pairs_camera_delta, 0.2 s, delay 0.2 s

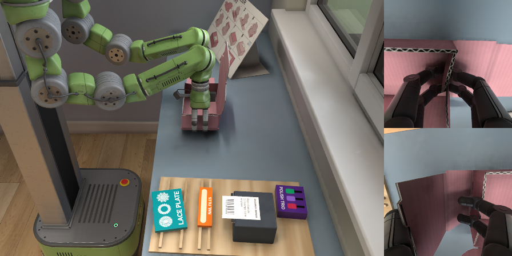R 28 -4 1303, 0 86 51, 2 -51 86, 35, tips 18 -26 131, 18 25 130, -18 25 131, -18 -26 130. L 38 -137 1528, 8 78 63, 3 -63 78, 0, tips 18 1 143, 18 -13 144, -18 -7 139, -18 7 139. Base. Camera 1623, 0 -77 -64

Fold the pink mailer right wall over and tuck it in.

R: position x=+1 y=-34 z=+9 rotation rx=+4.1 ry=+0.2 rz=-0.3 grip=+14 thumb thumb_x=+0 thumb_y=-5 thumb_z=+1 index index_x=+0 index_y=+4 index_z=-2 middle middle_x=+0 middle_y=+1 middle_z=-2 ring ring_x=+0 ring_y=-2 ring_z=-1 | L: position x=+0 y=+9 z=+7 rotation rx=+0.0 ry=-1.8 rz=+2.3 thumb thumb_x=+0 thumb_y=-10 thumb_z=-6 index index_x=+0 index_y=+14 index_z=-5 middle middle_x=+0 middle_y=+15 middle_z=-8 ring ring_x=+0 ring_y=-14 ring_z=-7 | base forward=+0 left=+0 turn_left=+0.0
